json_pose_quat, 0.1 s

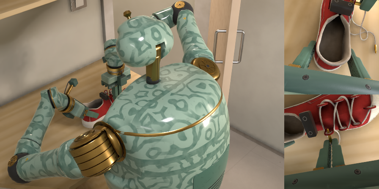R 408 -183 98, 0 1 -100, -8 -100 -1, 5. L 464 -82 59, -4 -74 -67, -100 6 0, 63. Base. Camera -557 746 1041, 55 -61 -57, -75 -66 -1
{"right": {"position": [0.408, -0.183, 0.098], "rotation": [0.004, -0.999, 0.038, 0.001], "gripper": 0.005}, "left": {"position": [0.464, -0.082, 0.059], "rotation": [0.296, 0.624, -0.667, 0.280], "gripper": 0.063}, "base": [0.000, 0.000, 0.000]}

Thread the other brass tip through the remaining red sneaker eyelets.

{"right": {"position": [0.414, -0.184, 0.096], "rotation": [0.004, -0.999, 0.038, 0.000], "gripper": 0.001}, "left": {"rotation": [0.296, 0.624, -0.667, 0.281], "gripper": 0.054}}
